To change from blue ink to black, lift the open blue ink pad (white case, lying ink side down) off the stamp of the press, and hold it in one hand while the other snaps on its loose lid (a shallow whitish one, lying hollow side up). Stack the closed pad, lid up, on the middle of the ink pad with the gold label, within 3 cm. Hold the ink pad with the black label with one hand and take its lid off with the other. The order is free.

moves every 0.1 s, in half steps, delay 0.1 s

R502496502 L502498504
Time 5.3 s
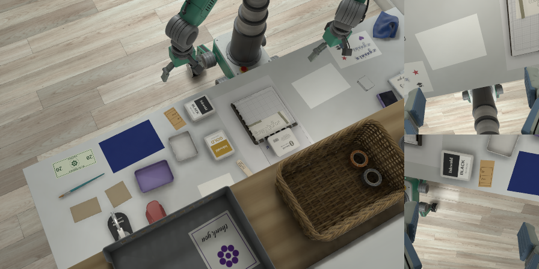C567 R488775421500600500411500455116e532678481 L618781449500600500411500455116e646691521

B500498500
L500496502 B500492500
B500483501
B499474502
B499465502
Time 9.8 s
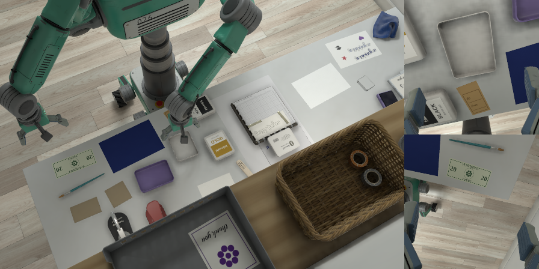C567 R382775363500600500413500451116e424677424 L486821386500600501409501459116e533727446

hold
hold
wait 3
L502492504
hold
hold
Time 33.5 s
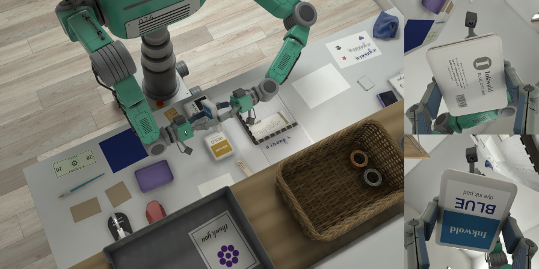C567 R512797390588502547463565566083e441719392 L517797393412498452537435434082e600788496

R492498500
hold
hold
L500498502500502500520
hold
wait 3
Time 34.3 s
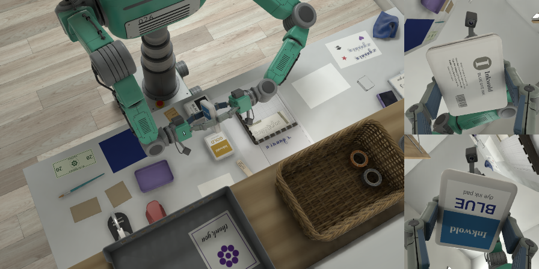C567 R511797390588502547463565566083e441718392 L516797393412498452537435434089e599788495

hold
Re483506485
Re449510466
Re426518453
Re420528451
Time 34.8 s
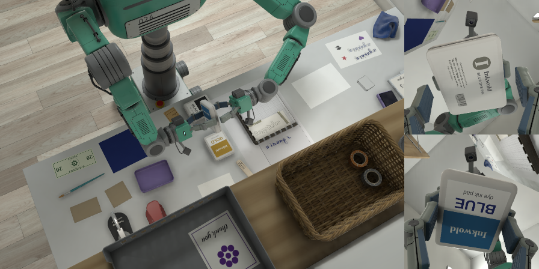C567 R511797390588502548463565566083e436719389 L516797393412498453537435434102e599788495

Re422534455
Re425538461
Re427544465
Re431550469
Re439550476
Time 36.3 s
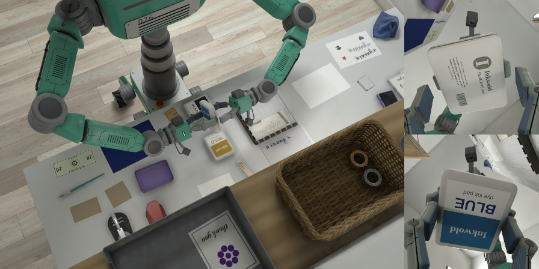C567 R511797390588502548463565566083e388757371 L516797393412498453537435434102e599788495

Re484548505
Re490544506
Re490548508
R504498500494498504500e500526504 L512494508
R514504493481492513500 L533494521
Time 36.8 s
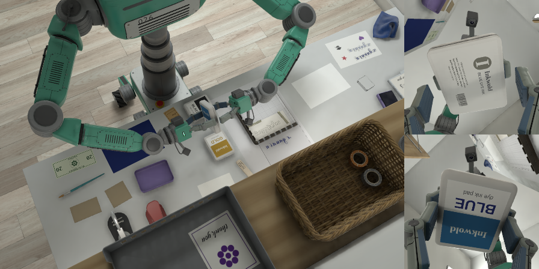C567 R511797390588502548463565566083e382770373 L516797393412498453537435434102e599788495

R526508491471484521500 L549494528494500496500
R530512491465480527500 L547492526482500489500
R528514489463480531500 L543490524471500485500
R523514487461480530500 L543488526463500481500
R518514489459480530500 L545486528459500476500e509508534
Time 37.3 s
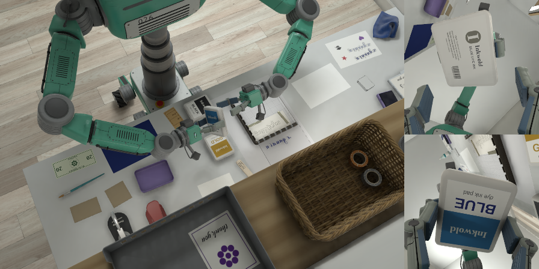C567 R517801387577532555442570541083e397753371 L527796398412499453532425443102e603787504

R516514491459480530500 L545484526459500476500
R514514493461480530500 L543484526461500476500
R512516492461480528500 L543482526461500476500
R508516492463482527500e575454533 L541484524463500481500
R506512494465484525500e569464533 L533486519469500483500
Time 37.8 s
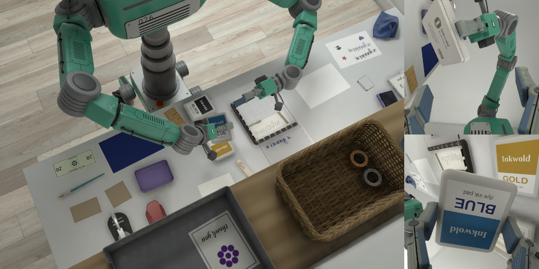C567 R522806383552571548419558502083e418732377 L540792405412500453512404477102e606787514

R504512496467484523500 L525488515475500485500
R500512496471484523500 L520488513478500489500
R500512496473486521500 L512492508486500491500
R500510498473486519500 L502494504494500496500
R498508498473486519500
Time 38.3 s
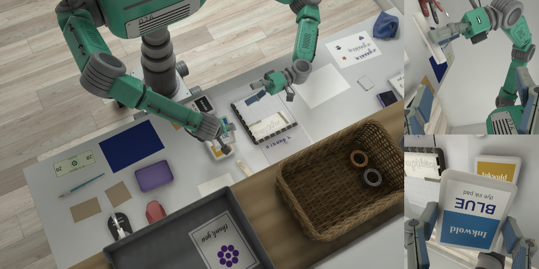C567 R523811382527591530410535475083e435722387 L547790409412500452500400499102e607786519

R496508498475488519500
R498508498475488519500
R498508500475488517500e547500534 L498498500
R498512500477488515500e539508528
R496520500481490513500e537514523
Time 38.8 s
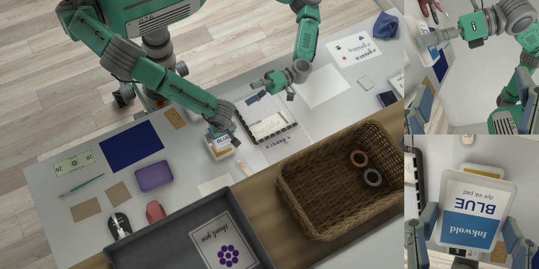C567 R524814381507599509410510458083e448718397 L548790409412500452500400500102e607786519

R496518500488494510500e529514517
R496506500494498504500e516512507
hold
hold
hold
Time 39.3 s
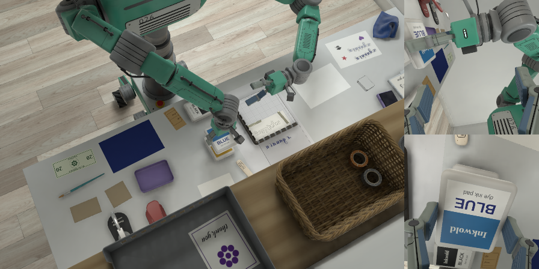C567 R523818381500600499412499453083e453719401 L548790409412500452500400500102e607787519

hold
R498518502
R498538502
R498548502
R498546500500502500500
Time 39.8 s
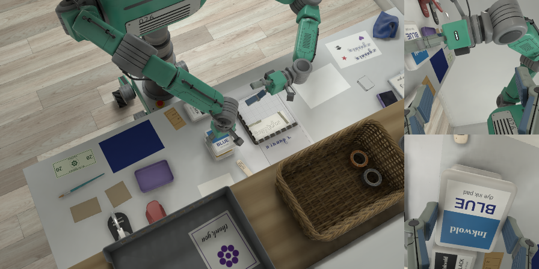C567 R523823381500600499412500453083e454721401 L548790409412500452500400500102e607787519

R498538502
R498524502
R496510500
R496500502500500500519
hold
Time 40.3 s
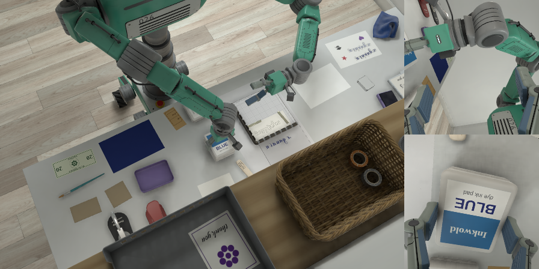C567 R524831381500600499411499454083e457727400 L548790409412500452500400500102e607787519

hold
hold
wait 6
R496498500
hold
R496496500
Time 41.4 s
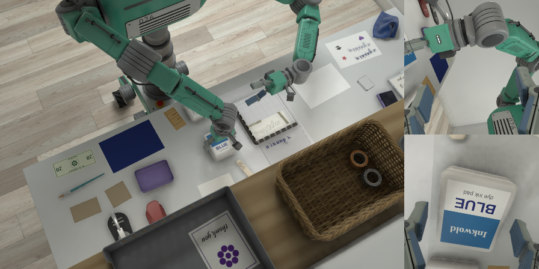C567 R523832381499600500411499454102e457727400 L548790409412500452500400500102e607787519

hold
hold
R496472502500496498500
R494450506500490498500
R489444514498476500500
R487454524500460500500e482476495
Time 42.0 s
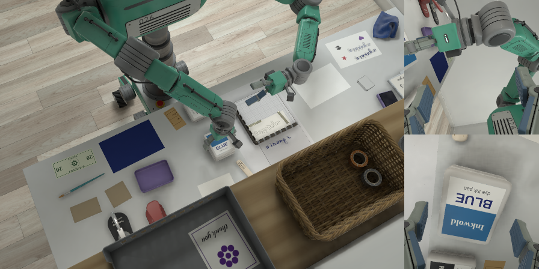C567 R523826381500600500413500451102e455723400 L548790409412500452500400500102e607787519

R481468535500450500500e478478491
R472482545500448500500e480478495
R470492551500446500500e484484497
R470496551500446500500e486488495
R470500553500446502500e488492496
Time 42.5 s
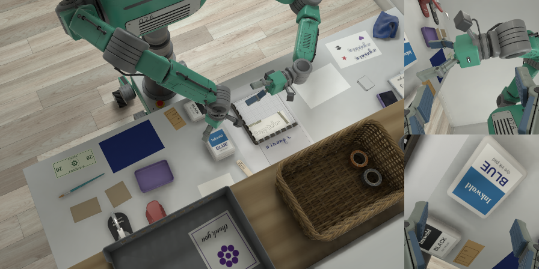C567 R518819391501600499444499417102e448715400 L547790409412500452500400500102e607787519

R470500551500448502500e490494496
R470502553502448500500e490494498
R470500551502446500500e492494498
R470500551500446500500e492496496
R470502551500448500500
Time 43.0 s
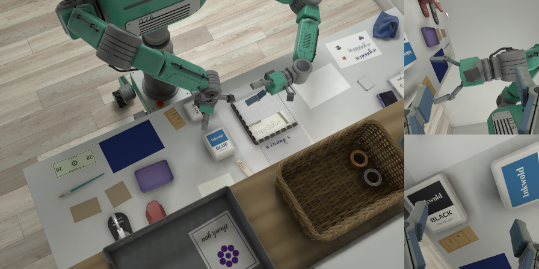C567 R510820405500600499492499400102e445710400 L548790409412500452500400500102e607787519

R470506551500448500500
R472508549500448500500
R478516539502452500500
R485522525502462502500
R492516512500478502500
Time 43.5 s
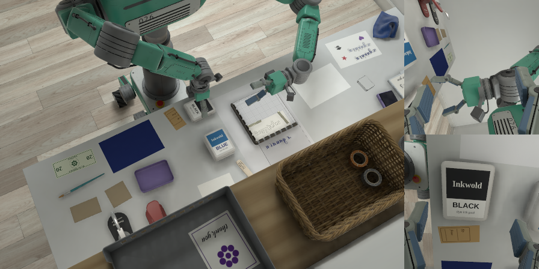C567 R503823418501600499541499409102e444709400 L547790409412500452500400500102e607786519

hold
hold
R504524502e514528493
R512550504
R510554506
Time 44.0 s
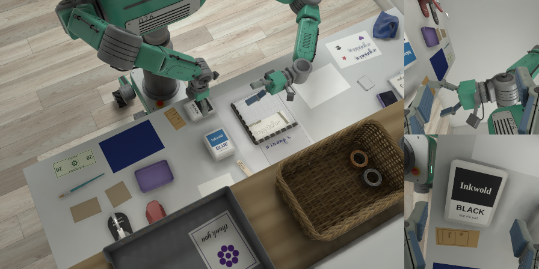C567 R503827420500600499549499413102e446713399 L547790409412500452500400500102e607786519

R504542504502500498500
R498524504
hold
hold
R496496500498500500469
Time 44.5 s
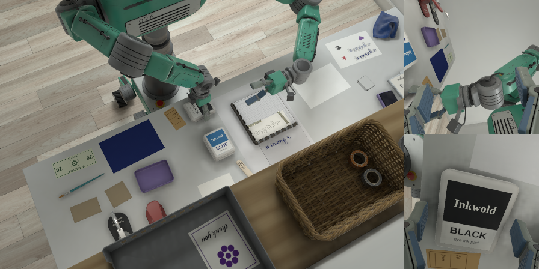C567 R505837420500600501549500413102e452719400 L548790409412500452500400500102e607786519

hold
hold
hold
hold
hold
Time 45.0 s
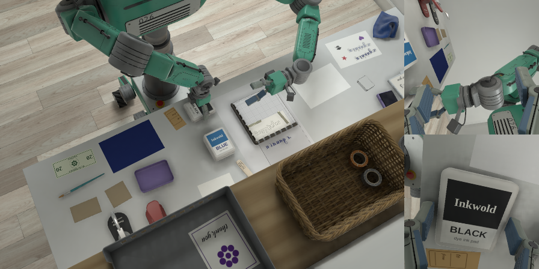C567 R504837420500600500549500413084e452719400 L548790409412500452500400500102e607786519

hold
hold
R498470500
R498444500504502498500
R498446502514512497500
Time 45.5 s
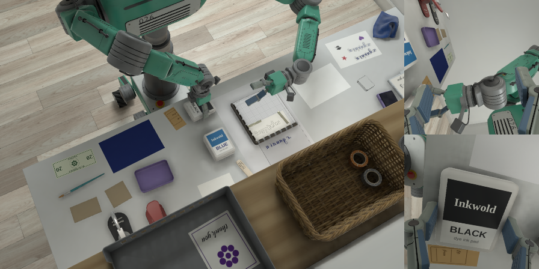C567 R505833420501600500549500413083e451717400 L548790409412500452500400500102e607787519

R498460502526520493500
R500464500536526489500
R500460498541528488500e421546431
R500458496541530488500e418554435
R502458494540530490500e424554445
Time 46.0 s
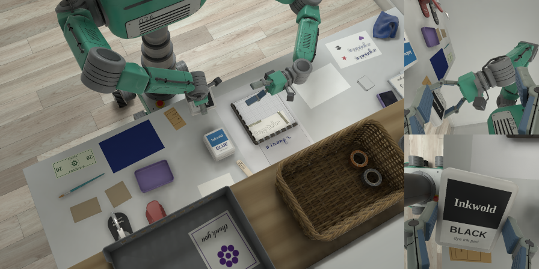C567 R505822420512595528531523408083e434720387 L547790409412500452500400500102e607787519

R504458492542530490500
R506458488543530488500
R507460484541530488500
R507460482541530488500
R509460480541530488500
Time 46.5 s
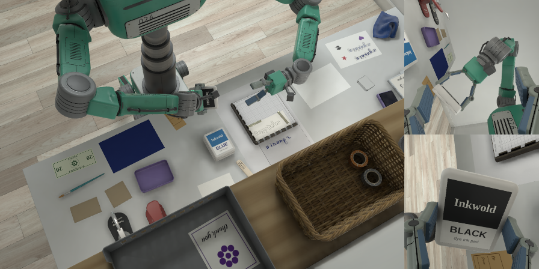C567 R507811417533576555509556418083e413734375 L547790409412500452500400500102e607786519

R511462476541530488500
R511464472541530488500
R511466468543530488500
R513468466543530488500
R513468464541530488500 L494496500
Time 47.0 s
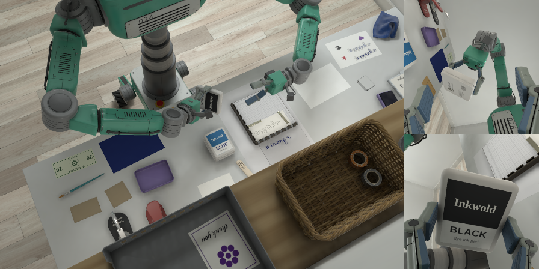C567 R511802409558546567496584445083e398750371 L547790409412500452500400500102e607786519

R513468464541530488500 L478496493
R513468464541530488500 L459496486e491514476
R513468462541530488500 L439496478
R514468461541530488500 L429496473500498500500
R511470464537528487500 L435496475
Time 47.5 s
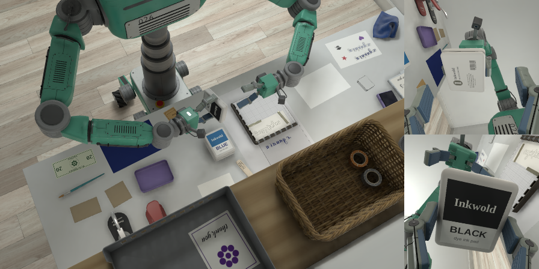C567 R515794398580514558495598482083e389767372 L538790405412500452500400500102e606788515

R507476470528522491500 L449496482
R505484484516512495500 L472498491
R502492496
L500496502
hold
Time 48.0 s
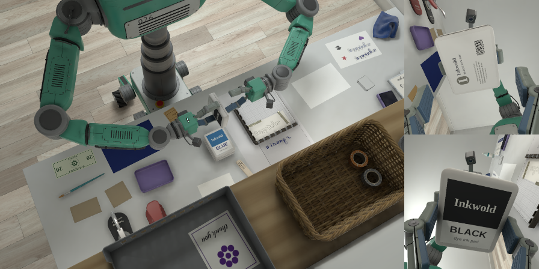C567 R517790392587500548500600500083e386777374 L529790401412500452500400500102e604789508

hold
hold
R500496504
hold
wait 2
L484498487500498502500
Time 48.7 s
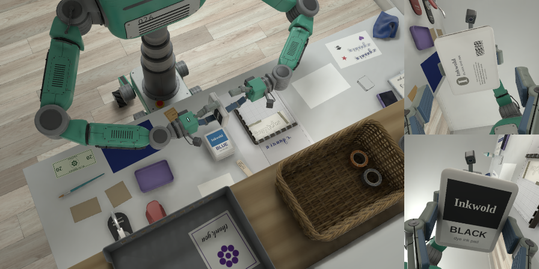C567 R517790393587500549500600500083e386777374 L529790402412500452500400500102e604789508

L471498473
R498498502 L465498473
L471498481e485510471
L482496491
hold
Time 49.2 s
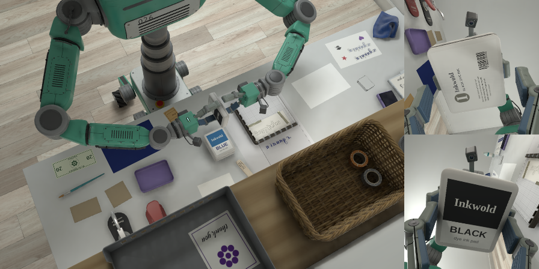C567 R517790393587500549500600500083e386777374 L522790396413499451501400500102e601791502

hold
L500498502500500500469
hold
hold
hold
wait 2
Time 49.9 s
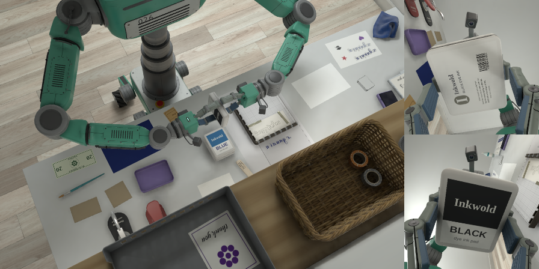C567 R517790393587500549500600500083e386777374 L522790395413500451501400500083e601791501

hold
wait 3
R488496496
R476496489
R465496483
R459498476
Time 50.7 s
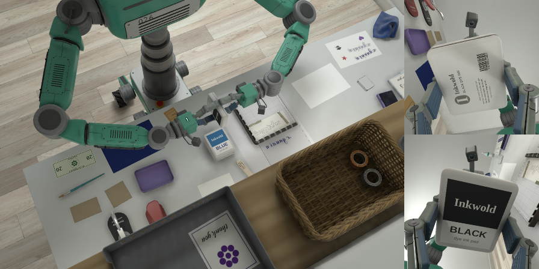C567 R516790393587500549500600500083e385776374 L521790395413500451501400500082e600791500

R465498485
R470498487
R482496493
hold
hold
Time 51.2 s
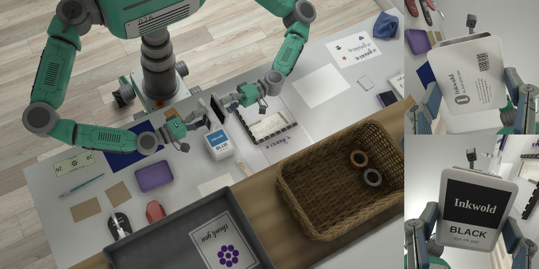C567 R507790387587500549500600500083e377775375 L522790396413500451501400500082e601791501

R500498502
R498500502498502502500
R488512498491502516500
R478524493485502531500e490436492
R470532489478502543500
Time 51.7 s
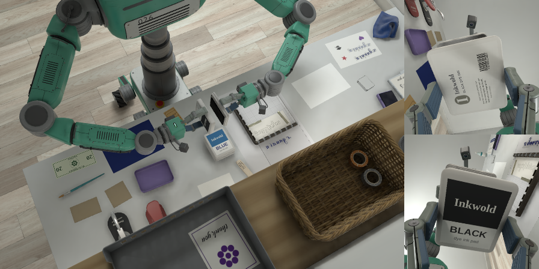C567 R506792387588509547492600496083e376772374 L522790395413500451501400500082e601791501

R464540489476502551500
R464544487474502553500
R468546487474502553500
R470546489474502553500
R472548491474502553500
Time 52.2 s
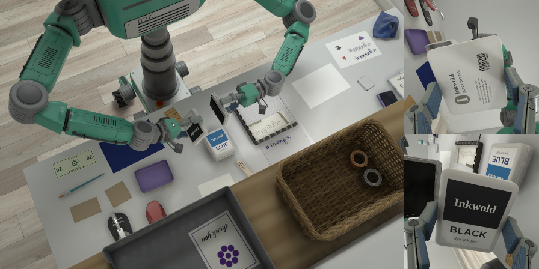C567 R497805383573557538448582476083e379742373 L522790395413500451501400500082e600791501

R476550491474502551500
R478554493474502553500
R482556495474502553500e634422543
R488554498474502551500
R490556498474502551500
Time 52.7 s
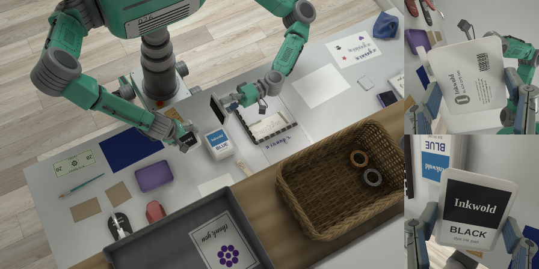C567 R490820380537591519417541463083e406714382 L522790395413500451501400500082e600791501

R492554500474502551500
R496550502478500541500
R500546506485500527500
R498544506493500514500
R496536504
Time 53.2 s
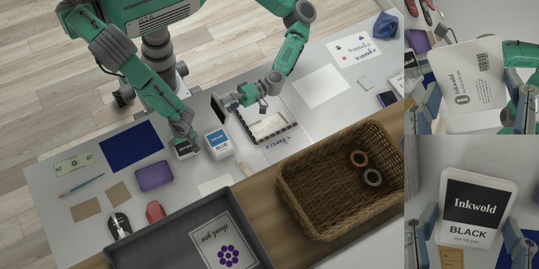C567 R489834380501600500409501460083e441710398 L523790396413499451501400500082e601791501

R496520502
R498506502500500500519
hold
hold
hold
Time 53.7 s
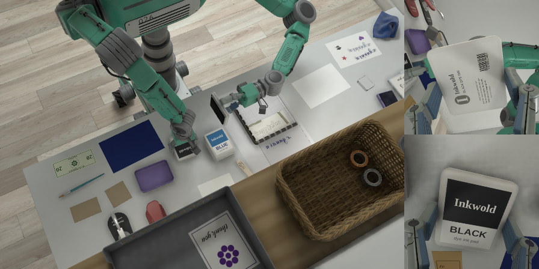C567 R489839380500600500408500460083e445713398 L522790396413499451501400500082e600791501

hold
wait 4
R498496500
hold
R496498498
hold
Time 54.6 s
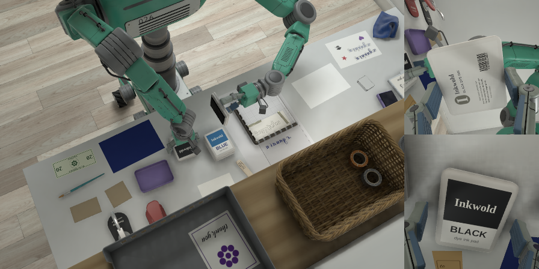C567 R489839380500600500409500460102e445713398 L522790396413499451501400500082e601791501

hold
R498496502
R498492502
R498472502502500496500
R498450502504500490500
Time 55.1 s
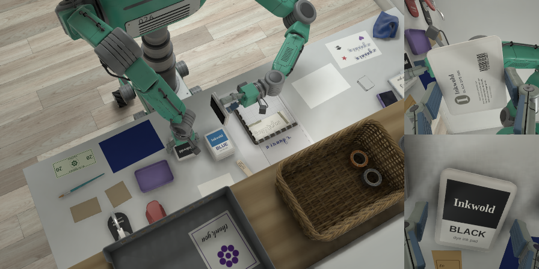C567 R489838380500600501409500460102e445713398 L522790396413499451501400500082e601791501

R500442502511500476500
R502444506519498463500
R502442506524498453500
R504440508526498449500e343544426
R506438510526496449500
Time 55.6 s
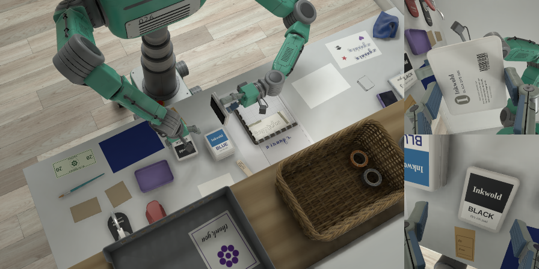C567 R490822381530594515414534461102e421709388 L522790396413499451501400500082e601791501

R508436512526496449500
R511436516526498449500
R513438519526498449500
R513440521526496449500
R515440523526498449500
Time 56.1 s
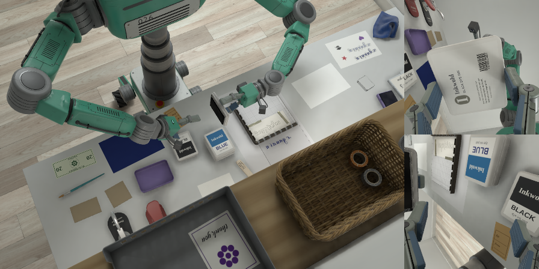C567 R493806385568564536442577473102e384729376 L522790396413500451501400500082e601791501

R521440527526498449500
R527444529526496449500
R535454531526496449500
R539464532524498451500
R541476530519500463500
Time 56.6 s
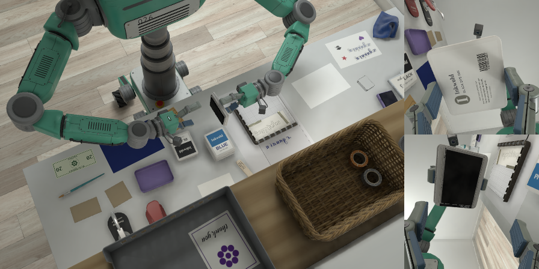C567 R501792391586517548485599492102e371760374 L522790395413500451500400500082e601791501

R539488528513500476500
R525494521
R510498508502500496500
hold
hold
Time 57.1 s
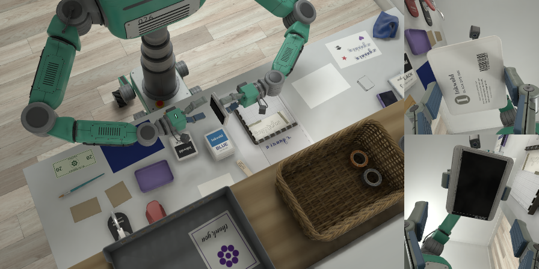C567 R507790395587500549500600500102e376776375 L522790395413500451501400500082e601791501

hold
hold
R500496504
R502496504
hold
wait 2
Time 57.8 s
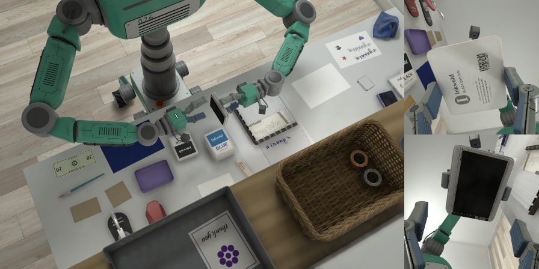C567 R507790396587500549500600500102e376776375 L522790395413500451501400500082e601791501

R516500513
R533500523500498500500
R539500526
R531498519
R516498513
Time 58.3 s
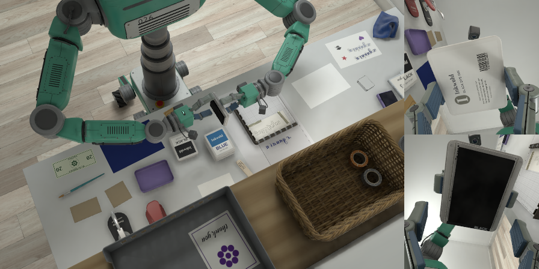C567 R514790400587500550500600500102e382777374 L522790395413500451501400500082e601791501

hold
hold
R498496500500500500469
hold
hold
hold
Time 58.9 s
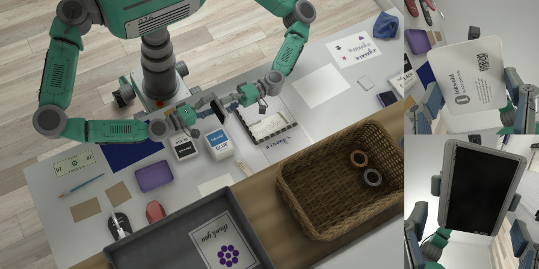C567 R515790400587500549500600500102e384777374 L522790396413500451501400500082e601791501

hold
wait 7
R498498502
hold
hold
L500496502500500500520
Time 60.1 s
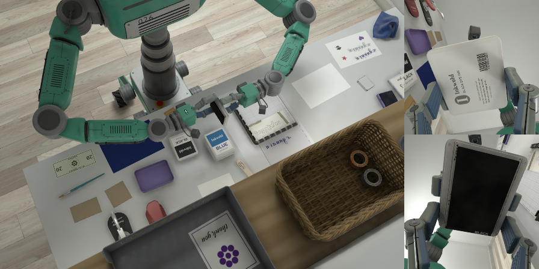C567 R515790400587500549500600500082e384777374 L522790396413500451500400500082e601791501

hold
hold
hold
hold
L498498502
R494502506492496502500 L514498511500500500504
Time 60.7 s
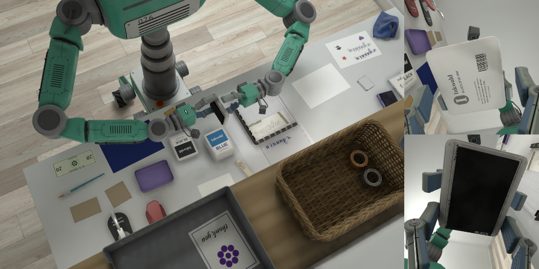C567 R515790400587500549500600500082e384777374 L522790396413500451500400500102e601791501

R487512516480486505500e508470492 L541498526
R481520525468476509500e516452489 L568496543500500500507
R479526529459470512500e525438487 L588496553
R477530529457468512500 L588496551500500500503
R475530529457468512500 L572496543
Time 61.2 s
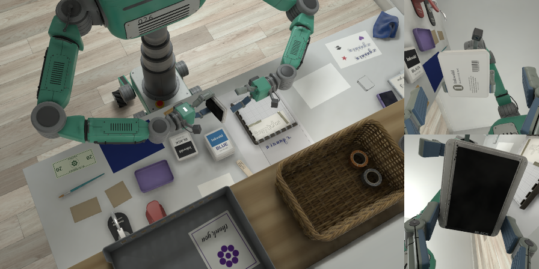C567 R512795404578517561496598478082e386768372 L536790403413500451500400500113e605789512

R475530529457468512500 L545496528
R475530527455468512500
R475532523455468512500 L500498502
R477532521457468512500
R479534519457468512500
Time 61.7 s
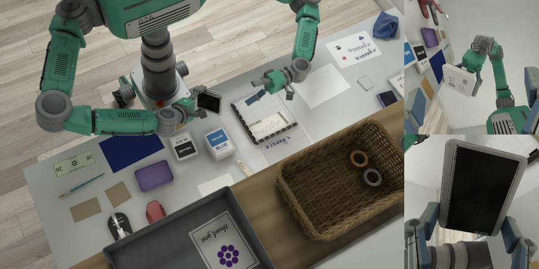C567 R505805412554551567498580440082e395750371 L547790410413500451501400500116e607787520

R479536517457468512500
R481536515457468512500
R483536513457470512500
R486538511455470512500e569448525
R488538508455468512500
